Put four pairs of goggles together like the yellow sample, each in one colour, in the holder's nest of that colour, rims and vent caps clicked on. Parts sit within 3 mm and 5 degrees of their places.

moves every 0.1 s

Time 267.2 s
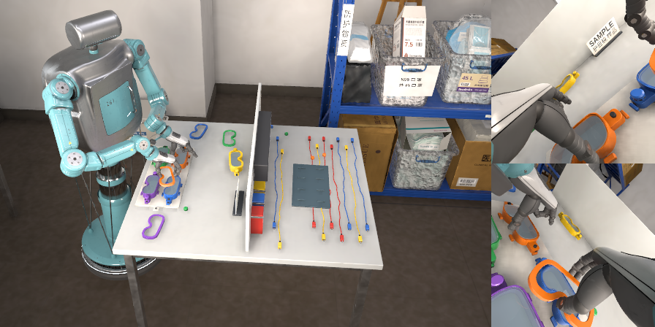C537 R413846697500600499595500530046t515514624i521576626m505576625e332793645 L425856744514599500401514504072t516513623i515394624m506457574e386819818

L506500498
L506500499t500499500
L504500499t500497501
L502500502t500495502
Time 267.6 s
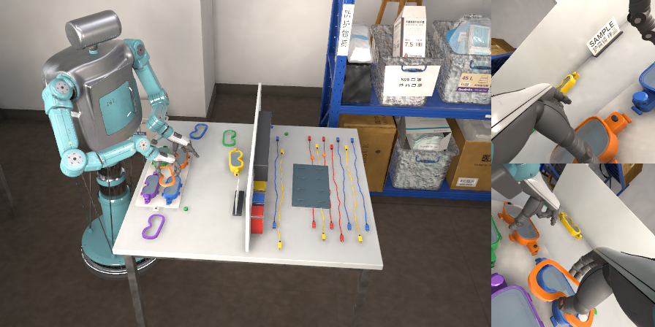C537 R413846697500600499595500530046t515514624i521576626m505576625e332793645 L426856743514599500401514504076t514517621i515394624m506457574e387819817

L499498514500500502500t501493503
L497496528500500505500t501493503
L494495540500500507500t501495502
L493495544500500508500t500501500e500487543
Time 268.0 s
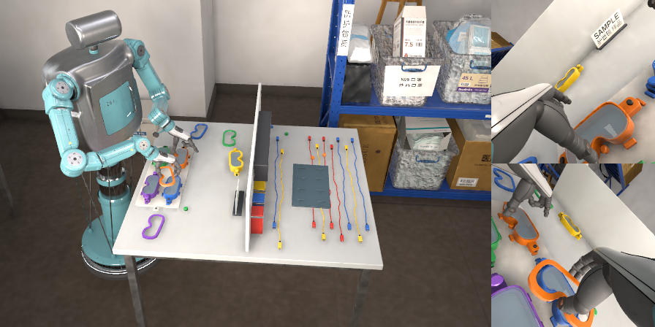C537 R413846697500600499595500530046t515514624i521576626m505576625e332793645 L424854756507600499400507504069t516510624i515394624m506457574e386817827

L493495540500500507500e501486539
L495496532501500506500e501487531
L497498518
hold
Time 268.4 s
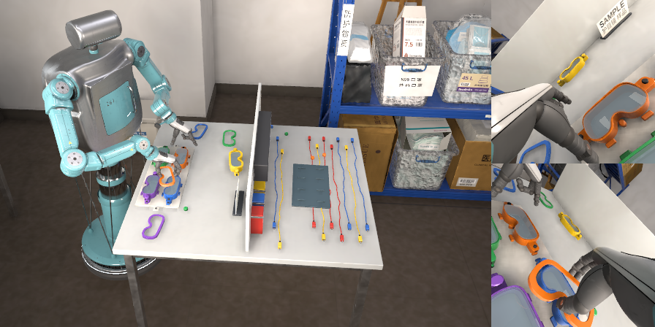C537 R413846697500600499595500530046t515514624i521576626m505576625e332793645 L422853766500600500400500504072t515512623i515394624m506457574e387812840

L500500501
hold
hold
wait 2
L500500488500500498500
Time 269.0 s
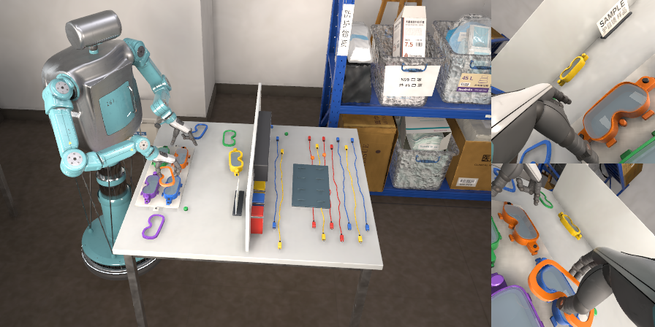C537 R413846697500600499595500530046t515514624i521576626m505576625e332793645 L423853766500600500400500504072t515512623i515394624m506457574e387812840

L501499475499500495500
L501498462499500492500
L501498456499500491500
L500501461500500492500
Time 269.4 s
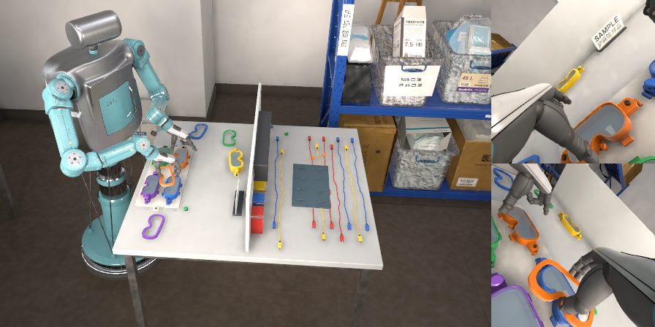C537 R413846697500600499595500530046t515514624i521576626m505576625e332793645 L423852751511599499401511504072t515512623i515394624m506457574e386817827

L500505472500500494500e501506473
L500508486
L501509495
Rt500511499i501493498m499495498 L502507498
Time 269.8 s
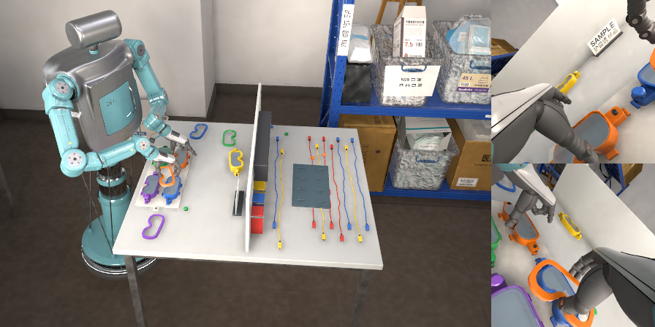C537 R413846697500600499595500530046t515514624i521576626m504576625e332793645 L424855745515599500401515504072t515512623i515394624m506457574e386819820

L504503498
L506500497
L506500497
L506500497
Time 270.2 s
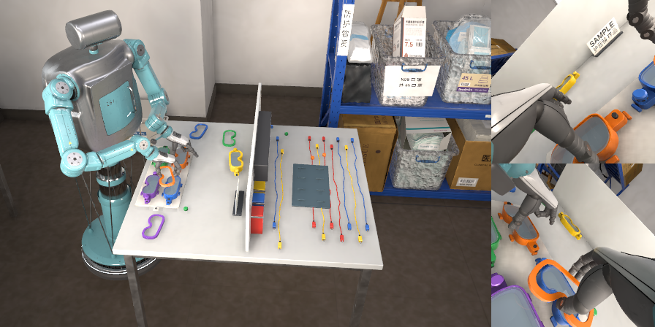C537 R413846697500600499595500530046t515513624i522575625m503575624e332793645 L426856744514599499401514504074t514514622i515394624m506457574e386819819

L506500497
L505500498
L503499501t502495502
L499498513500499502500t503493503
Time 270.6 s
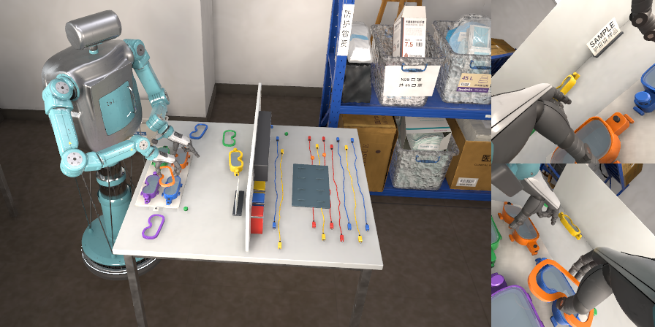C537 R413846697500600499595500530046t515513624i522575625m503575624e332793645 L427855744514599499401514504076t514516621i515394624m506457574e387819818

L496496527500499505500t503492503
L493496539500499507500t502494502
L492495544500499508500t500501500e500487542
L492496540500500507500
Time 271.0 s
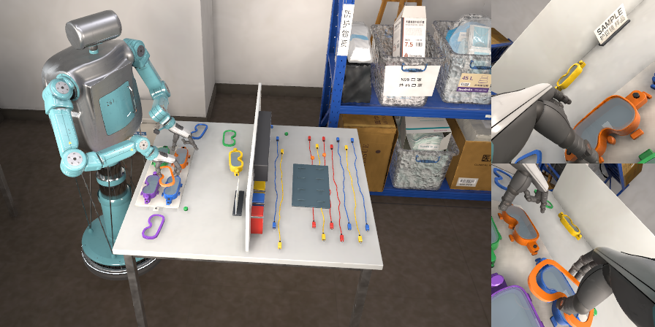C537 R413846697500600499595500530046t515513624i522575625m503575624e332793645 L424853760504600499400504503070t516511624i515394624m506457574e386816831

L494496531501500506500
L496498518
hold
hold
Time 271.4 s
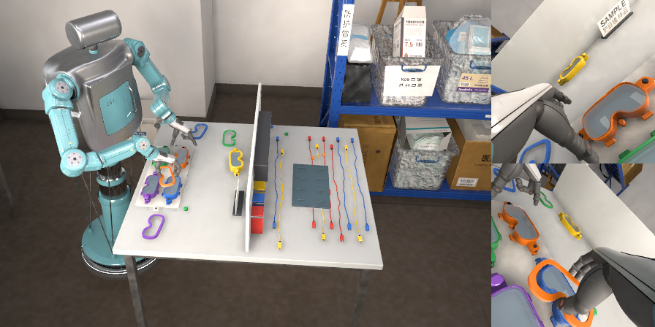C537 R413846697500600499595500530046t515513624i522575625m503575624e332793645 L422853766500600500400500503071t516512623i515394624m506457574e386812840

hold
hold
L506499494500500497500
L512498487500500494500
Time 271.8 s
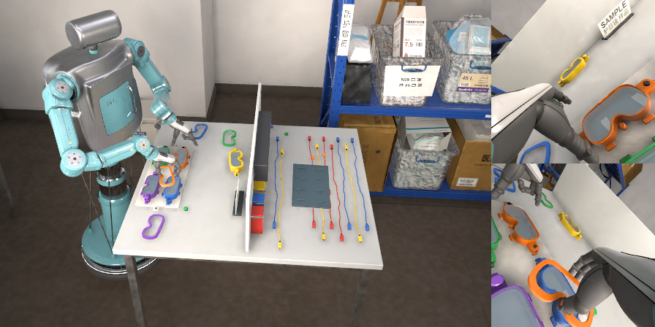C537 R413846697500600499595500530046t515513624i522575625m503575624e332793645 L424852765503600500400503503071t516512623i515394624m506457574e386813839

L516497481500500491500
L517497481499500490500
L512503487499500492500
L505508494
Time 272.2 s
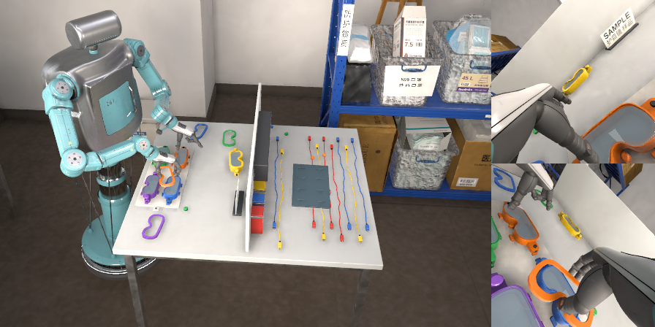C537 R413846697500600499595500530046t515513624i522575625m503575624e332793645 L430853758514599499401514503071t516512623i515394624m506457574e387815832

L501508499
Ri499495500 L500505500
L500503500
L500503500
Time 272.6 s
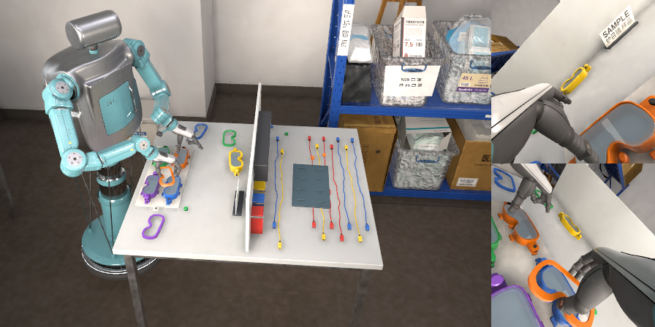C537 R413846697500600499595500530047t515514624i521575626m503575624e332793645 L430855758515599499401515503071t516512623i515394624m506457574e387815832

hold
L501501500
L502501499
L503501499
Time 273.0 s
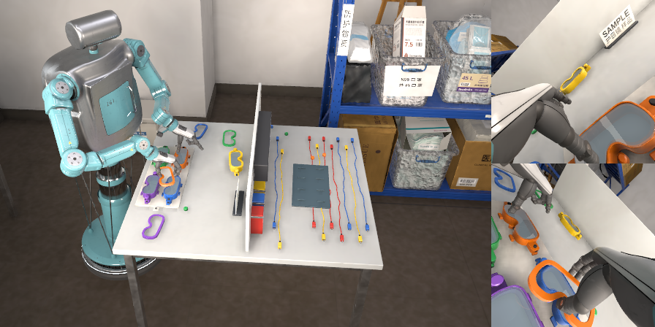C537 R413846697500600499595500530047t515514624i521575626m503575624e332793645 L431855758514599499401514503072t515513623i515394624m506457574e387815832

L503501499
L503502500t500499500
L502501500
L502500500
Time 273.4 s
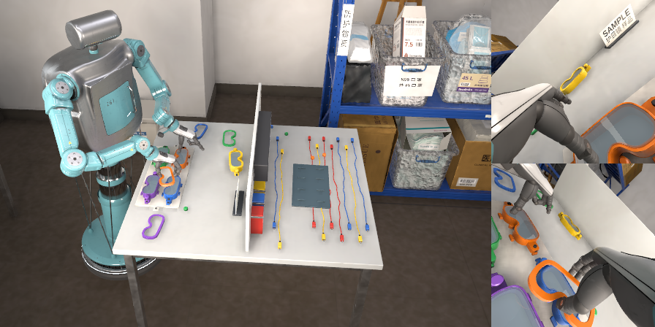C537 R413846697500600499595500530047t515514624i521575626m503575624e332793645 L432856758514599499401514503072t515512623i515394624m506457574e387815832

L501500499
hold
L500497500
L499495502
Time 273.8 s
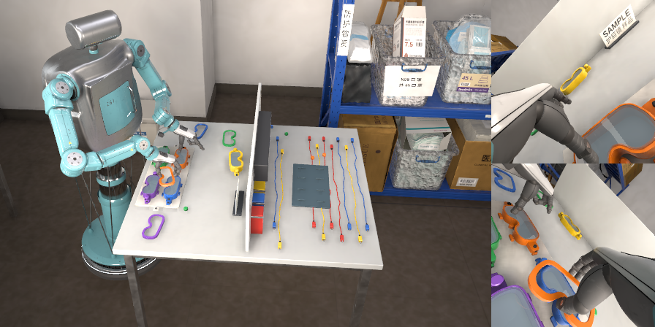C537 R413846697500600499595500530047t515514624i521575626m503575624e332793645 L432855758514599499401514503071t515512623i515394624m506457574e387815832

L491495509500500504500e502497508
L482497516501500509500e499495515
L479497520501500511500e497493518
L480496519500500509500
